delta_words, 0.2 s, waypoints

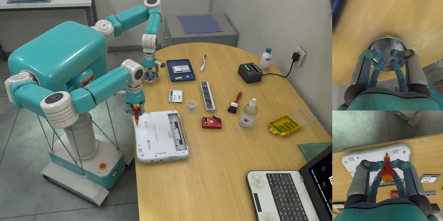R -103 797 817, 2 100 2, 72 -3 70, 17, tips 0 -16 122, 14 0 122, 0 14 122, -16 0 122. L -64 899 1207, 0 100 0, 16 0 -99, 22, tips 0 17 123, 17 0 123, 0 -18 124, -17 0 123. Base. Camera 1674, 2 69 72, 100 -3 0

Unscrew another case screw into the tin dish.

R right 1 down 4 ccw 31 close 15t500531476i461507464m505460463r540507465 L right 0 close 1t500500500i500500500m500500500r500500500 B500500500
